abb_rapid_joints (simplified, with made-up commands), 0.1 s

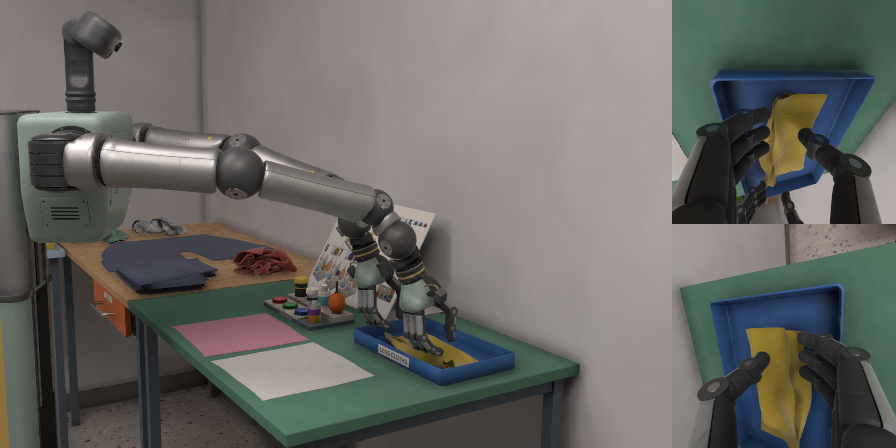R joints 91 11 -127 33 -46 18 -79, 826 -233 63, 40 3 -92, -81 -45 -37, 32, tips 0 -25 145, 23 23 147, 0 24 146, -23 25 147. L joints 92 -17 -128 33 -53 16 0, 742 -68 65, 35 -6 -93, 84 47 28, 32, tips 0 25 145, 23 -24 147, 0 -24 146, -23 -24 147. Torso joints 717. Base. Camera 534 -1748 566, 5 98 -17, 100 -5 0
T_ROB_R: MoveAbsJ [90.5,10.7,-126.5,33.3,-45.5,18.1,-79.5], v10, fine, tool0;
T_ROB_R: g_MoveTo 32.1;
T_ROB_R: Set_thumb [0.0,-25.4,145.0];
T_ROB_R: Set_index [23.0,23.4,146.8];
T_ROB_R: Set_middle [0.0,24.4,146.4];
T_ROB_R: Set_ring [-23.0,24.6,146.9];
T_ROB_L: MoveAbsJ [91.6,-17.0,-128.2,33.0,-52.7,16.4,-0.4], v10, fine, tool0;
T_ROB_L: g_MoveTo 31.7;
T_ROB_L: Set_thumb [0.0,25.5,144.7];
T_ROB_L: Set_index [23.0,-23.9,146.6];
T_ROB_L: Set_middle [0.0,-23.9,146.3];
T_ROB_L: Set_ring [-23.0,-23.9,146.8];
Set_torso [716.9];
Set_base [0.0,0.0,0.0];

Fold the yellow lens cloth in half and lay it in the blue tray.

T_ROB_R: MoveAbsJ [92.8,13.0,-125.3,38.2,-46.8,16.2,-79.1], v200, fine, tool0;
T_ROB_R: g_MoveTo 32.5;
T_ROB_R: Set_thumb [0.0,-25.5,145.2];
T_ROB_R: Set_index [23.0,23.8,146.1];
T_ROB_R: Set_middle [0.0,24.5,146.3];
T_ROB_R: Set_ring [-23.0,24.5,147.0];
T_ROB_L: MoveAbsJ [93.7,-15.8,-126.3,36.3,-54.0,15.4,0.3], v150, fine, tool0;
T_ROB_L: g_MoveTo 32.1;
T_ROB_L: Set_thumb [0.0,25.7,144.6];
T_ROB_L: Set_index [23.0,-25.0,145.9];
T_ROB_L: Set_middle [0.0,-24.0,146.3];
T_ROB_L: Set_ring [-23.0,-24.6,146.5];
Set_base [-0.1,0.1,0.0];
